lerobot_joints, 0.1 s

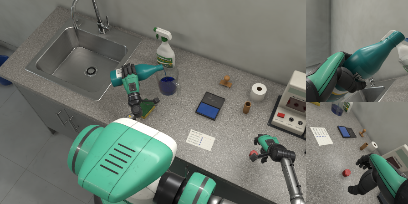R joints -6 101 -12 115 105 -33 -20, 416 -341 128, -1 0 -100, 82 57 -1, 71, tips 15 4 124, 21 90 126, 4 89 125, -12 90 122, -28 91 108. L joints -1 26 -14 109 -77 -59 89, 525 363 174, 72 58 -39, -30 -25 -92, 55, tips 18 -11 124, 20 -81 125, 4 -80 125, -13 -82 121, -28 -90 109. Torso joints 383. Camera -247 -284 1464, 43 31 -85, 47 -88 -8
{"right_j1.pos": -5.6, "right_j2.pos": 101.2, "right_j3.pos": -12.4, "right_j4.pos": 114.7, "right_j5.pos": 105.4, "right_j6.pos": -32.7, "right_j7.pos": -19.6, "right_grip.pos": 73, "right_thumb_x.pos": 14.7, "right_thumb_y.pos": 3.9, "right_thumb_z.pos": 124.3, "right_index_x.pos": 21.1, "right_index_y.pos": 89.5, "right_index_z.pos": 125.6, "right_middle_x.pos": 3.6, "right_middle_y.pos": 89.5, "right_middle_z.pos": 125.4, "right_ring_x.pos": -12.2, "right_ring_y.pos": 89.5, "right_ring_z.pos": 122.0, "right_little_x.pos": -27.6, "right_little_y.pos": 91.5, "right_little_z.pos": 108.4, "left_j1.pos": -1.2, "left_j2.pos": 25.7, "left_j3.pos": -14.4, "left_j4.pos": 108.7, "left_j5.pos": -76.9, "left_j6.pos": -58.8, "left_j7.pos": 88.9, "left_grip.pos": 57, "left_thumb_x.pos": 17.8, "left_thumb_y.pos": -10.6, "left_thumb_z.pos": 124.0, "left_index_x.pos": 20.3, "left_index_y.pos": -80.9, "left_index_z.pos": 125.2, "left_middle_x.pos": 3.5, "left_middle_y.pos": -80.1, "left_middle_z.pos": 125.4, "left_ring_x.pos": -12.8, "left_ring_y.pos": -81.9, "left_ring_z.pos": 121.3, "left_little_x.pos": -27.9, "left_little_y.pos": -89.9, "left_little_z.pos": 109.0, "t1.pos": 383.3}

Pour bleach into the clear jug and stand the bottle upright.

{"right_j1.pos": -5.4, "right_j2.pos": 101.3, "right_j3.pos": -12.8, "right_j4.pos": 114.8, "right_j5.pos": 105.6, "right_j6.pos": -32.6, "right_j7.pos": -19.7, "right_grip.pos": 73, "right_thumb_x.pos": 14.8, "right_thumb_y.pos": 4.0, "right_thumb_z.pos": 124.3, "right_index_x.pos": 21.0, "right_index_y.pos": 89.5, "right_index_z.pos": 125.7, "right_middle_x.pos": 3.5, "right_middle_y.pos": 89.5, "right_middle_z.pos": 125.4, "right_ring_x.pos": -12.2, "right_ring_y.pos": 89.7, "right_ring_z.pos": 122.0, "right_little_x.pos": -27.6, "right_little_y.pos": 91.7, "right_little_z.pos": 108.4, "left_j1.pos": -1.7, "left_j2.pos": 23.9, "left_j3.pos": -14.4, "left_j4.pos": 106.0, "left_j5.pos": -79.7, "left_j6.pos": -59.9, "left_j7.pos": 99.4, "left_grip.pos": 42, "left_thumb_x.pos": 18.8, "left_thumb_y.pos": -56.0, "left_thumb_z.pos": 111.0, "left_index_x.pos": 20.2, "left_index_y.pos": -54.6, "left_index_z.pos": 120.3, "left_middle_x.pos": 4.1, "left_middle_y.pos": -66.3, "left_middle_z.pos": 122.1, "left_ring_x.pos": -11.8, "left_ring_y.pos": -75.5, "left_ring_z.pos": 121.3, "left_little_x.pos": -28.0, "left_little_y.pos": -89.4, "left_little_z.pos": 109.4, "t1.pos": 383.3}
